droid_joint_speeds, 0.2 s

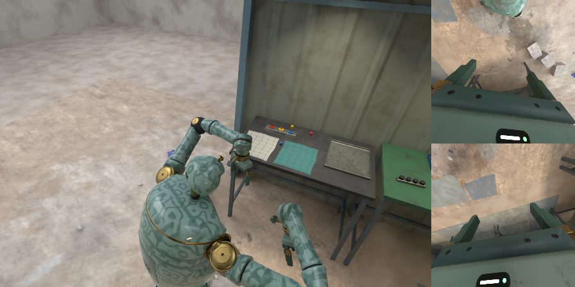R joints 124 69 -89 135 -139 144 -107, 383 -328 232, 13 -27 -96, 91 41 1, 110. L joints 136 27 -91 108 -96 116 -137, 404 80 314, 0 0 -100, 0 100 0, 110. Torso joints 244. Base. Camera -220 -615 1206, 45 66 -60, 84 -55 2

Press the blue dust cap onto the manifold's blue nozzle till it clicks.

[0.00, 0.01, 0.00, 0.00, 0.00, -0.01, -0.01, 0.00, 0.00, -0.01, 0.00, -0.01, 0.00, 0.00, 0.00, 0.00, 0.000, 0.098, -0.120, -0.01]
